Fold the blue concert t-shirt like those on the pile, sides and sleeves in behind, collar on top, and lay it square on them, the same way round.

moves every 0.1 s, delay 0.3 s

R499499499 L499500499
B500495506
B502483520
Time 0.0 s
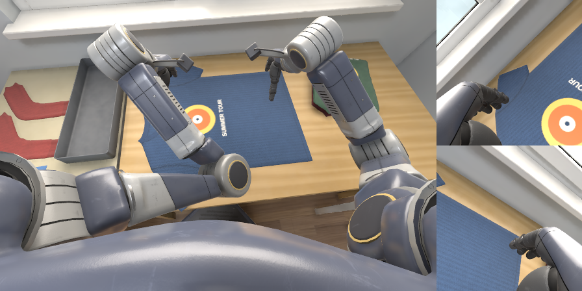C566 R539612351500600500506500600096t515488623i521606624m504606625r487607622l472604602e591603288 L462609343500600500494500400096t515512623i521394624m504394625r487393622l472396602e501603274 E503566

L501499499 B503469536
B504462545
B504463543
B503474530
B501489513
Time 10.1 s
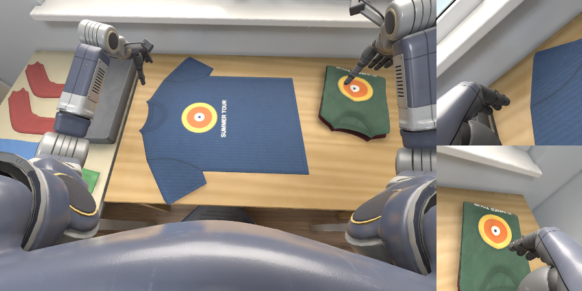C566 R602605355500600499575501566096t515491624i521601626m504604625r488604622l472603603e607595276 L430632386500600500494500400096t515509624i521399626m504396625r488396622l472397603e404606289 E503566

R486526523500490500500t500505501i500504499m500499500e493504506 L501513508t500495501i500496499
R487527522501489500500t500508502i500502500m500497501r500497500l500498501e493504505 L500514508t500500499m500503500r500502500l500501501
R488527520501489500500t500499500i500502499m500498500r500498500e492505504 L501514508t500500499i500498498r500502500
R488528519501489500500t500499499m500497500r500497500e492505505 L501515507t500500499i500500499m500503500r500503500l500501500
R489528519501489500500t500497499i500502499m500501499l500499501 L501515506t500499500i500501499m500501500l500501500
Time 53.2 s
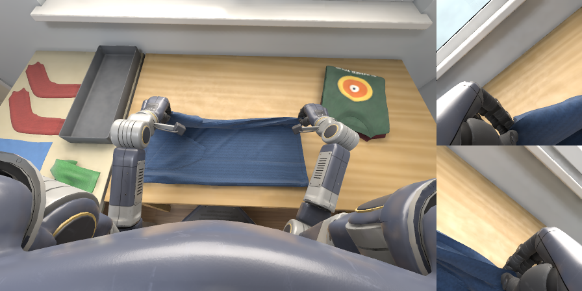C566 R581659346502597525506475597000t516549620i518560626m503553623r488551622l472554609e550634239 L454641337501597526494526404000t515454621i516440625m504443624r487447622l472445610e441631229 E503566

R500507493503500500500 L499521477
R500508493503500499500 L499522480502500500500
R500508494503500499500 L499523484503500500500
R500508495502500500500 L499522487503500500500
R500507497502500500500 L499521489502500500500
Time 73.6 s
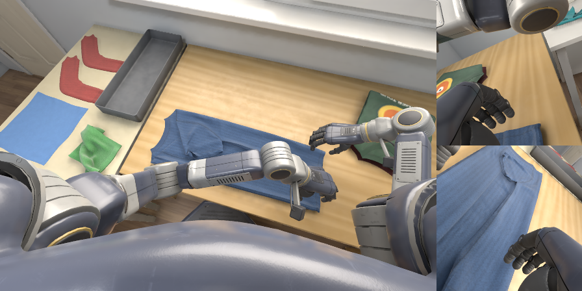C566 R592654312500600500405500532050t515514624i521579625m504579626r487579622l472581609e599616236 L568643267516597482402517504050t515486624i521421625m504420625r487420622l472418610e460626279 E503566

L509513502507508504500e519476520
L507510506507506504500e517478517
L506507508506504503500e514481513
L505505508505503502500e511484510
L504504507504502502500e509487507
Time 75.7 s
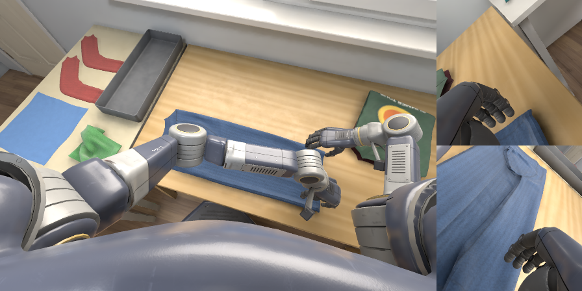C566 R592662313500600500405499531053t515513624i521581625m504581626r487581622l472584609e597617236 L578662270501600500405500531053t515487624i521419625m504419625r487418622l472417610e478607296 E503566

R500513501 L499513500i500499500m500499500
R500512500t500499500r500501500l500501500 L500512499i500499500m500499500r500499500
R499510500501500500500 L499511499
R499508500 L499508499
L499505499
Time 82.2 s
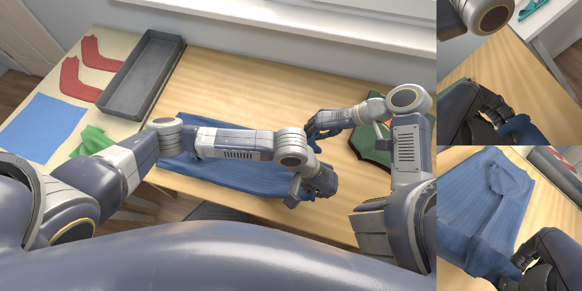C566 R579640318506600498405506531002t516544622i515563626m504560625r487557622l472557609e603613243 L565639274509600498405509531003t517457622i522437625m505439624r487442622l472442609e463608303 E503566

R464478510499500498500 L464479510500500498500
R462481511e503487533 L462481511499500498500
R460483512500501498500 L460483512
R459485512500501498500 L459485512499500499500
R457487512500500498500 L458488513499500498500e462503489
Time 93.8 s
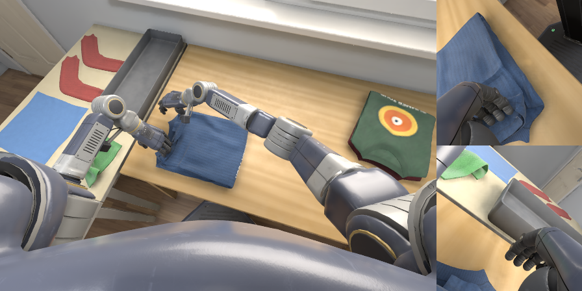C566 R450666359481598507407479530060t515509625i521584625m504584625r488585622l473587610e541607300 L436666318481598507407480531060t515490625i521415625m504415625r487415622l472413609e397615255 E503566

R502480499 L500480499499500499500
R504477498499500498500 L502478499499500498500
R507475497 L504476498499500498500e493493506
R510475495499500498500 L505475497499500498500
R512476495499500498500 L506476497500500498500
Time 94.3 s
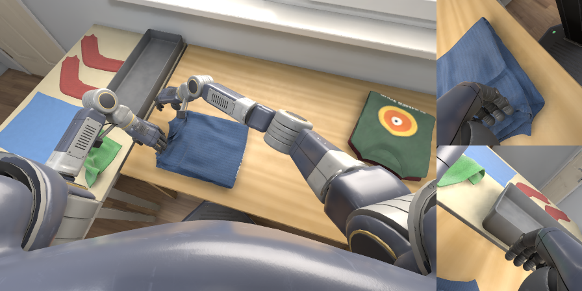C566 R448659359483598506406482530060t515509625i521584625m504584625r488585622l473587610e543602303 L434658318483598506407482531060t515490625i521415625m504415625r487415622l472413609e395613257 E503566

R512478495499500498500 L507478497500500498500
R511481495 L507482497e493491507
R507489497500500499500 L504490498e492491505
hold
R501499499 L501499499
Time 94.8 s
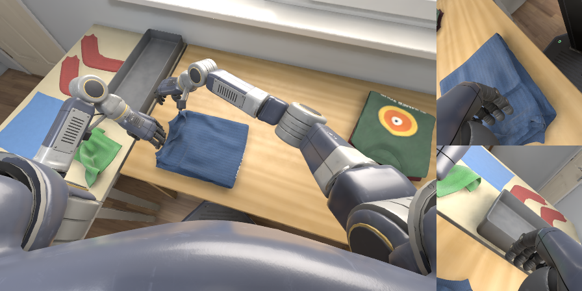C566 R453647358486599505406485531060t515509625i521584625m504584625r488585622l473587610e549600305 L437646318487599506406486531060t515490625i521415625m504415625r487415622l472413609e393610259 E503566

hold
hold
E498500
E482499
E454497
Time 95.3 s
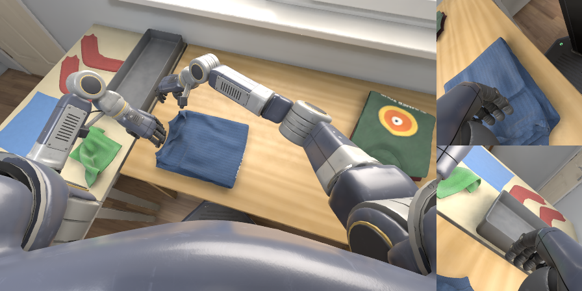C566 R455644357487599505406486531060t515509625i521584625m504584625r488585622l473587610e551599306 L438644317487599505406486531060t515490625i521415625m504415625r487415622l472413609e391608260 E503566

E420494
E391492
E375491
E376491
E392492
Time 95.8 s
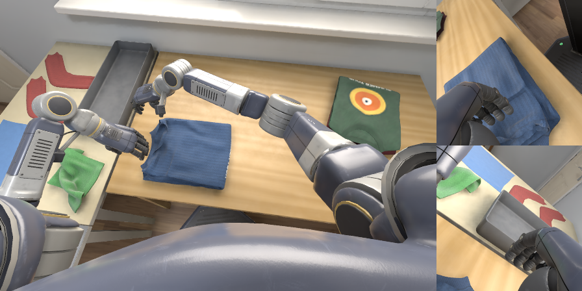C565 R429644345487599502401486509060t515509625i521584625m504584625r488585622l473587610e534600315 L421644302486599502401486510060t515490625i521415625m504415625r487415622l472413609e388608235 E490565

E423494
hold
hold
hold
hold
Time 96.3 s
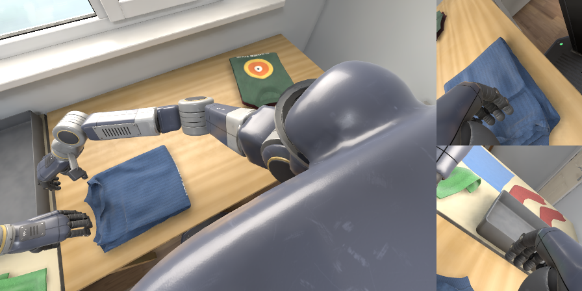C562 R379645288488599494412486454060t515509625i521584625m504584625r488585622l473587610e483600321 L396645248487599494412486454060t515490625i521415625m504415625r487415622l472413609e405609174 E457562

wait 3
E506500
E528500
E560500
E592500
E612500
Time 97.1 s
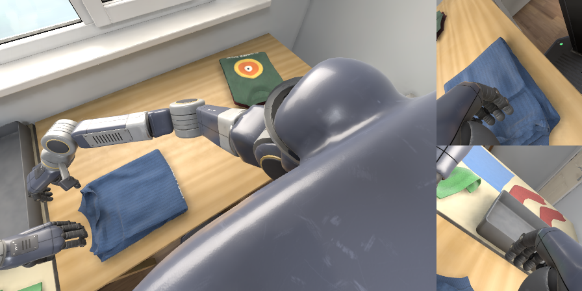C562 R379645288488599494412486454060t515509625i521584625m504584625r488585622l473587610e483600321 L396645248487599494412486454060t515490625i521415625m504415625r487415622l472413609e405609174 E457562

E614500
E598500
E566500
hold
hold
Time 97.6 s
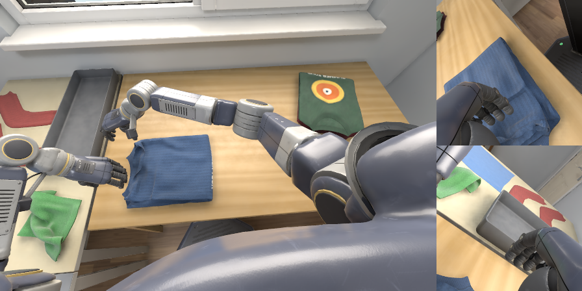C562 R419645337486599500401486500060t515509625i521584625m504584625r488585622l473587610e526600318 L415645294486599501401486501060t515490625i521415625m504415625r487415622l472413609e388609225 E485562

hold
hold
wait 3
B498497504
B492489514
L502499498500500500500 B485479528
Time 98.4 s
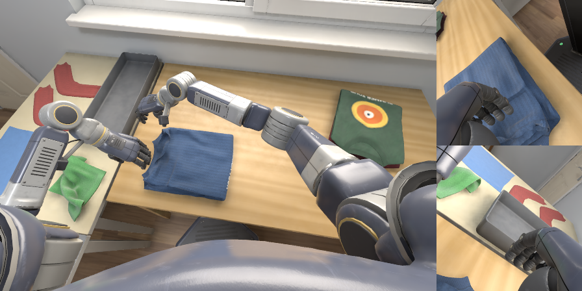C562 R438645349487599503402486517060t515509625i521584625m504584625r488585622l473587610e540600312 L427645307486599503403486518060t515490625i521415625m504415625r487415622l472413609e388609244 E495562

B478469540
B472461550
B468455558
B466451564
B466448568
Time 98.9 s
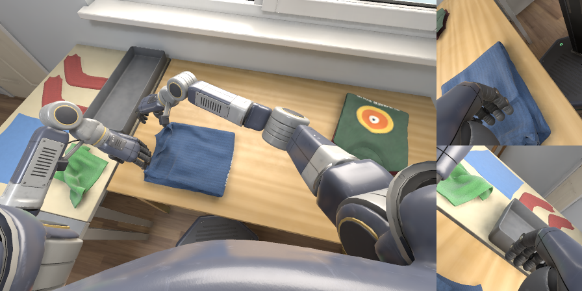C562 R439645348487599503402487517060t515509625i521584625m504584625r488585622l473587610e543601310 L428645307487599503403486518060t515490625i521415625m504415625r487415622l472413609e391609238 E495562

B466448568
B466450566
B468453560
B472459553
B477467544
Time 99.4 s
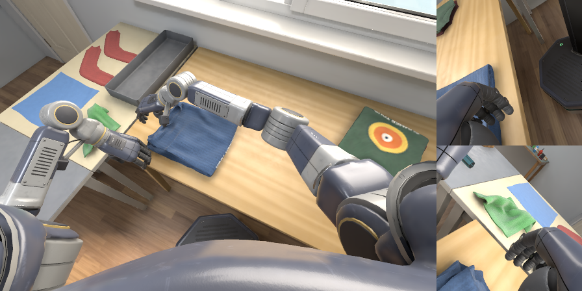C562 R438645349487599503402486517060t515509625i521584625m504584625r488585622l473587610e541600312 L427645308487599503403486518060t515490625i521415625m504415625r487415622l472413609e388609244 E495562

B482476533
B489485520
hold
hold
hold
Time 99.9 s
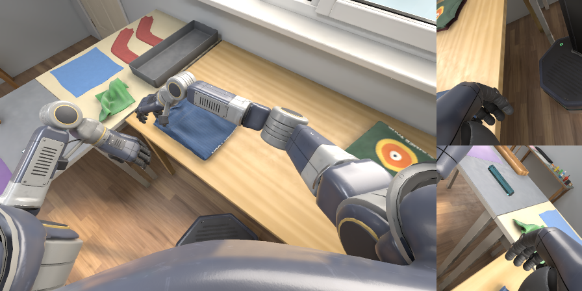C562 R437645350486599503402486517060t515509625i521584625m504584625r488585622l473587610e539600313 L426645308486599503403486518060t515490625i521415625m504415625r487415622l472413609e387609245 E495562

hold
hold
hold
hold
hold
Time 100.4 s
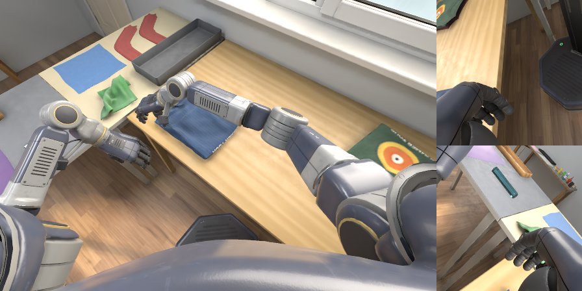C562 R438646349487599503402487517060t515509625i521584625m504584625r488585622l473587610e541600311 L427645307487599503403486518060t515490625i521415625m504415625r487415622l472413609e389609243 E495562

hold
hold
R509497500501501501500l499501499
R518495501501503502500t500501500i500499500m500499500r500499500
R523495502501503503500l500500499
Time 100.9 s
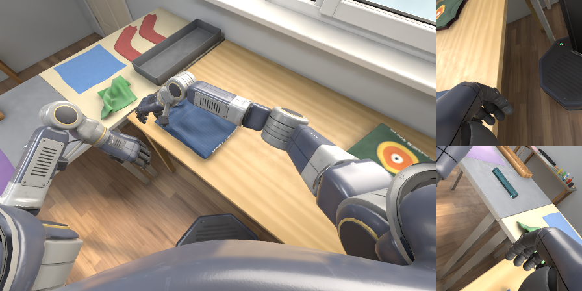C562 R438645349487599503402486517060t515509625i521584625m504584625r488585622l473587610e540600311 L427645307486599503403486518060t515490625i521415625m504415625r487415622l472413609e388609243 E495562

R524495503501503503500m500499500l500498500
R526494504501504503500t501505500i500497500m500499500r500499500
R528495504502505503500t500501500i500499500r500499500
R530495504502505504500t500505500i500497500m500498500l500499500e527510490
R532495505501505504500t500500499i500499500m500499500r500498500l500499500
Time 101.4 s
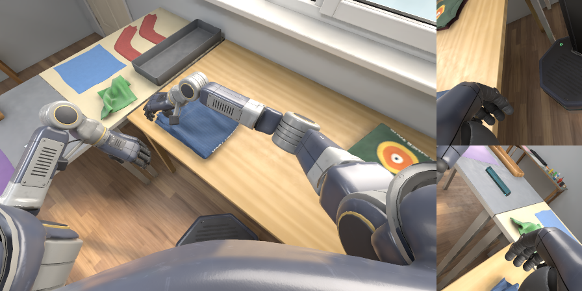C562 R447643351483598505404482522058t515510625i521583625m504583625r488584622l472586609e552605309 L427645307486599503403486518060t515490625i521415625m504415625r487415622l472413609e388609244 E495562

R534497505501505504500t500499500i501500500
R535498505502505504500t500499500i501500500m500499500l500499500
R536499505502505504500i500500501
R536500505502506504500i499499500m499500500r500499500l500498500
R537501505502506504500t500505500i499497500m500499500l500499500e520511475
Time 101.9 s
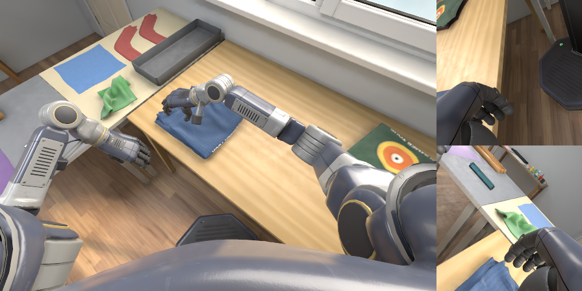C562 R464641354476596511409474531054t515513624i521581625m504582625r488582622l472585609e567612300 L427645307487599503403486518060t515490625i521415625m504415625r487415622l472413609e388609244 E495562

R538502506502506505500t500501500i500500499r500498500l500499500e519510475
R538503506502506505500t500505500i500498500m500498500
R537505506502505504500t500499500i500499500m500499500r500498500l500499500
R537506506502505504500i500499500m500498500
R536507506502506504500t500500499m500499500l500498500
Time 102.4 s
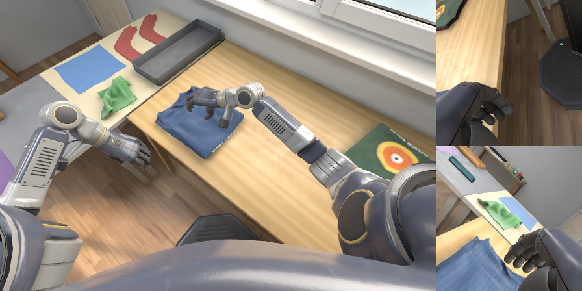C562 R484642358469593518415464539050t515515624i521580625m504581625r488581622l472583609e577620285 L426645307486599503403486518060t515490625i521415625m504415625r487415622l472413609e388609244 E495562

R535508505502506504500t500500499m500499500
R535509505502506504500t500501500r500499500
R534510505502505504500t500505500i500497500m500498500
R532511505502505504500t500501501i500498500r500498500l500499500e500504484
R530511505501505504500t500504500i500498500
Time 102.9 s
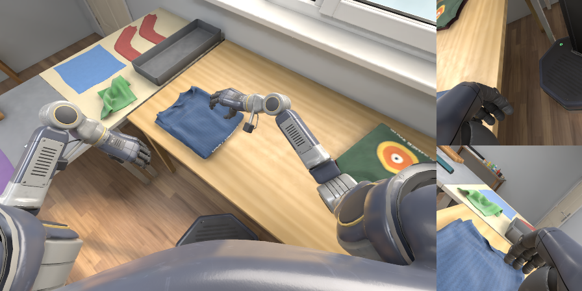C562 R504645361464590525423456547048t515516624i521579625m504579625r488579622l472581609e579626270 L426645307486599503403486518060t515490625i521415625m504415625r487415622l472413609e388609244 E495562

R529510504501504504500t500499500l500499500
R526510503501504503500t500499500
R524510503501504502500m500499500l500499500
R521509503501503502500
R518508502501503502500
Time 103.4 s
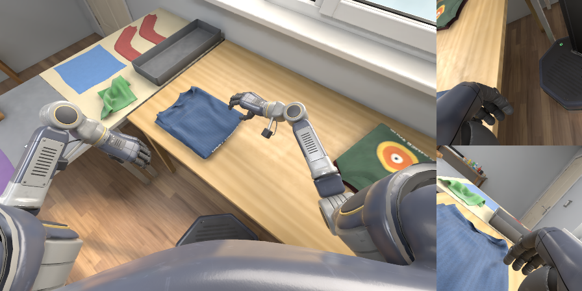C562 R519651364460586531431449551043t515519624i521577625m504577625r488578622l472580609e578628263 L426645307486599503403486518060t515490625i521415625m504415625r487415622l472413609e388609244 E495562

R511505501501502501500
hold
hold
hold
hold
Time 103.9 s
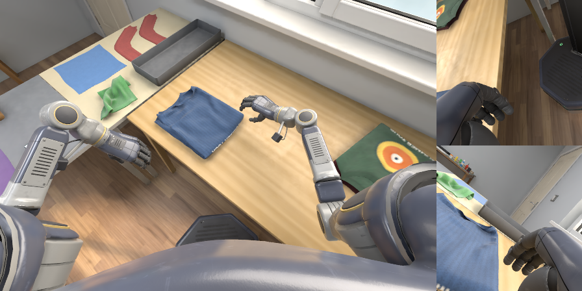C562 R529655366458584535436446554044t515517624i521576625m504576625r488577622l472579609e576629260 L426645307486599503403486518060t515490625i521415625m504415625r487415622l472413609e388609244 E495562

hold
R499499499
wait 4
L501500500500499501500
L501500503500498502500
L502500505500497503500e503503509
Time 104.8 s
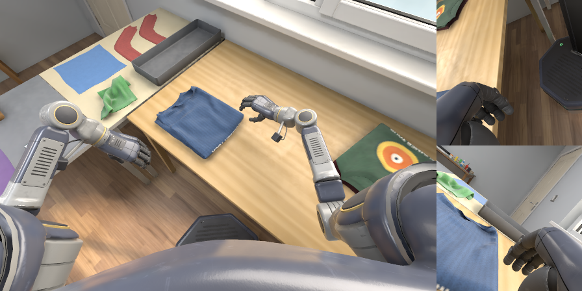C562 R529655366459584535436446554044t515517624i521576625m504576625r488577622l472579609e576629260 L426645307486599503403486518060t515490625i521415625m504415625r487415622l472413609e388609244 E495562

L503501508499496505500e505505512
L504501510499495506500e505504514
L506501512499493507500e506504516
L507501514500492508500e508505518
L508501516500490508500e510506519
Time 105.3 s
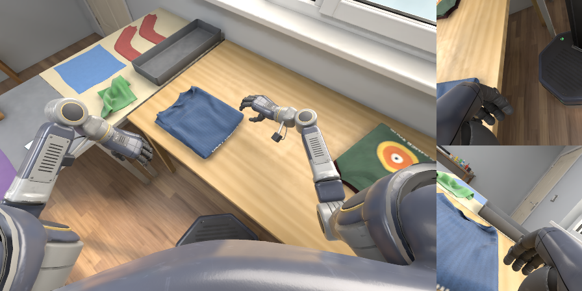C562 R529655366459584535436446554044t515517624i521576625m504576625r488577622l472579609e576629260 L427645311480598501403480513060t515490625i521415625m504415625r487415622l472413609e389610247 E495562

L510501518501488509500e512507521
L513501519501487510500e515507522
L516501519502485510500e518508523
L518501519503483509500e520508522
L520500519504482509500e522509522
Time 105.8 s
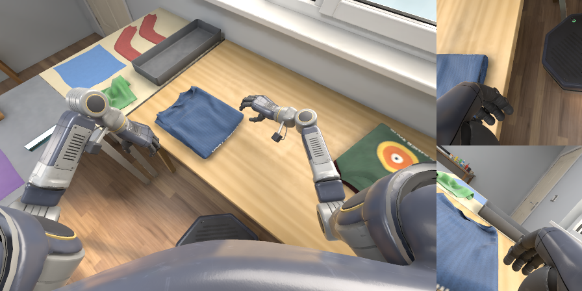C562 R529655366459584535436446554044t515517624i521576625m504576625r488577622l472579609e576629260 L431646319465594496406465494060t515491625i521415625m504415625r487415622l472413609e394613257 E495562

L523500518505481509500e525508521
L526500517505479508500e528509520
L527500516506478507500e530509518
L529501514508477507500e531509514
L531502511509476506500e533509511
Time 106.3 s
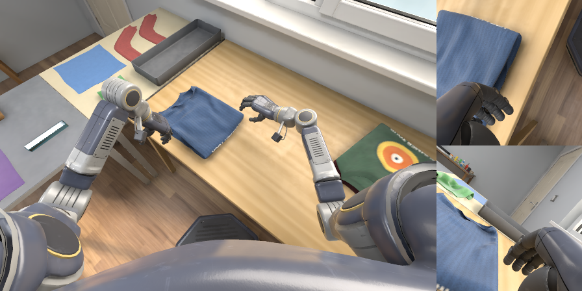C562 R529655366459584535436446554044t515517624i521576625m504576625r488577622l472579609e576629260 L441646330453587486421451462060t515491625i521415625m504415625r487415622l472413609e405617269 E495562

L531502508510475505500e533509508
L531502505511475505500e534509505
L531502503512475504500e534508502
L531502501513476503500e533508499
L529502498514476503500e531508496
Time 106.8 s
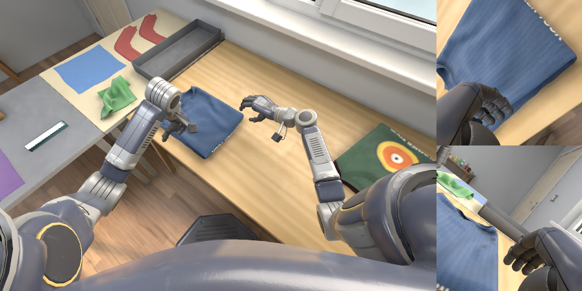C562 R528655366459584535436446554044t515517624i521576625m504576625r488577622l472579609e575629260 L458647336452584477454453425060t515491625i521415625m504415625r487415622l472413609e423622276 E495562

L527503495515477502500e529507492
L525502494516478502500e527506490
L523501492517479501500e525506488
L521501491518480501500e523506486
L518500490518482501500e520505485
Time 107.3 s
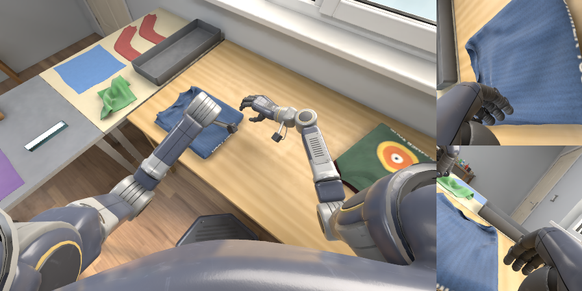C562 R528655366459584535436446554044t515517624i521576625m504576625r488577622l472579609e575629260 L474649336458588478496474404060t515491625i521415625m504415625r487415622l472413609e440627275 E495562

L516499489518484500500e517505485
L514498489519485499500e514505484
L512497488519487499500e511504484
L511495488519489499500e509503485
L509494489518491499500e507503486
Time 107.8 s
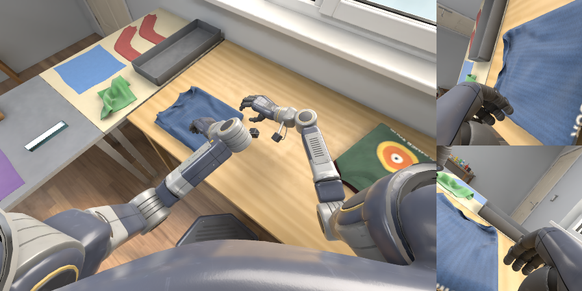C562 R528655366459584535436446554044t515517624i521576625m504576625r488577622l472579609e575629260 L485649332462593495530507405060t515491625i521415625m504415625r487415622l472413609e452630267 E495562

L508495490517493499500e505503487
L507494490517494498500e504502488
L506493490515495498500e503502489
L505494491513496498500e502502491
L504495493512497499500e501501493
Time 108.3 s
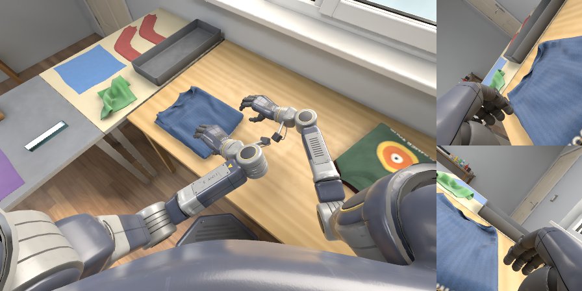C562 R528655366459584535436446554044t515517624i521576625m504576625r488577622l472579609e575629260 L491647327463591521547537420060t515491625i521415625m504415625r487415622l472413609e456632258 E495562

L503495494510498499500e500501494
L502496494507499499500e500501495
L501497495505499499500e500501496
L500498497503499499500
hold
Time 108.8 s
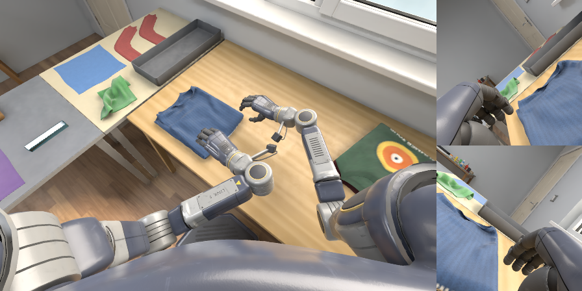C562 R528655366459584535436446554044t515517624i521576625m504576625r488577622l472579609e575629260 L494643324465585539553553434060t515491625i521415625m504415625r487415622l472413609e457633253 E495562

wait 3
L499499499
L498499499
hold
hold
R499502498500500501500 L499506500501500500500
R499505497501500501500t500499500i500501500m500501500l500501500 L500513500502500501500i500501500m500501500r500501500
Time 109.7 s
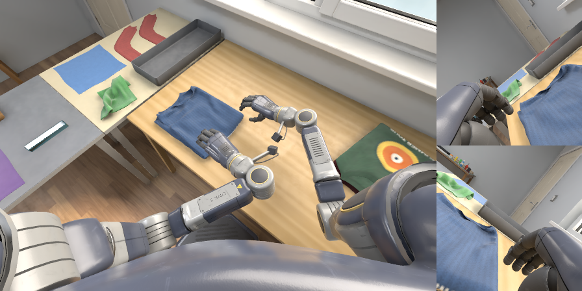C562 R528655366459584535436446554044t515517624i521576625m504576625r488577622l472579609e575629260 L494643323465584541554554436060t515491625i521415625m504415625r487415622l472413609e457633252 E495562

R499507497501499501500 L500518500
R499508497501499501500r500501500 L501520500501500501500t500499500l500501500
R499509497502500502500t500499500m500501500 L500521501502500501500t501494500i500503500m500501500r500501500
R499510497502500502500t500499500i500501500m500501500l500501500 L500521501502499501500t500498500i500501500r500501500l500501500
R498509498 L499520501502499502500t500496500i500503500m500502500r500501500l500501500
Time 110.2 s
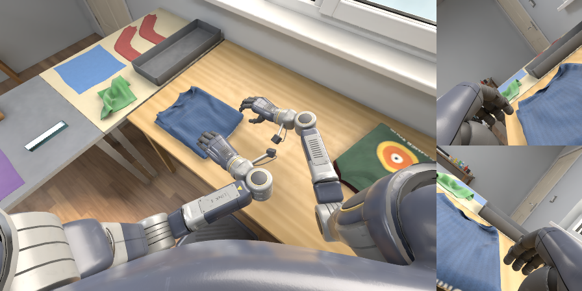C562 R528657366457583536436444553045t515517624i521577625m504577625r488577622l472580609e574630260 L494648324464583543553556437059t515491625i521416625m504416625r487415622l472413609e456633252 E495562

R497509499501499501500t500498500i500501500m500501500r500501500l500501500 L499519501t500500499i500501500m500501500r500502500l500501500
R498509499502499502500i500501500m500501500 L498518501502500501500t500501500r500501500
R498509500502499502500i500501500m500502500r500502500l501501500 L498516502502499501500t500501500m500501500r500502500l500501500
R497508500502499502500i500501500m500501500 L498514502502499502500r500501500
R497507501t500499500i500501500m500501500l500502500 L497512501r500501500l500501500
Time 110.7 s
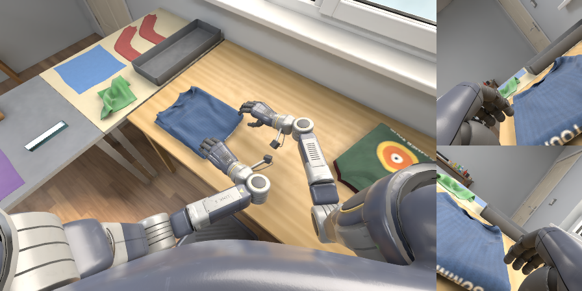C562 R528663365454581537437441551047t515516624i521578625m504578625r488578622l472581609e572631259 L494659325461580545552559439053t515486624i521419625m504418625r487417622l472415609e457633252 E495562

R497506501501500502500i500501500l500501500 L497510501502500501500m500501500
R498505501i500501500m500501500l500501500 L496508501t500499500r500501500
R497504501501499501500 L497506501501500501500i500501500
R497503502 L497504501501500501500
R496502502 L497502502
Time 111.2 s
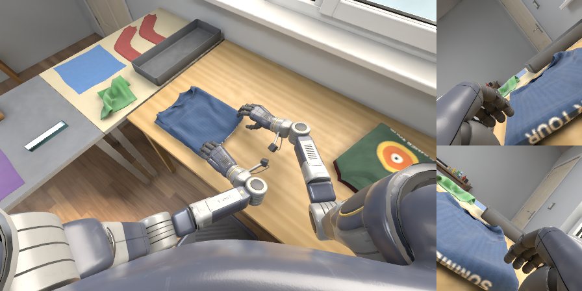C562 R526667366451578539439437549050t515514624i521579625m504580625r488580622l472582609e571631260 L493667326458578547551563442054t515488624i521419625m504419625r487418622l472417610e458633253 E495562

R495500502 L495501503
R494499503501500500500 L494500504
R493499504e504497507 L493500504500499500500
R493500505 L493500505
R493500505 L493500506t500501500
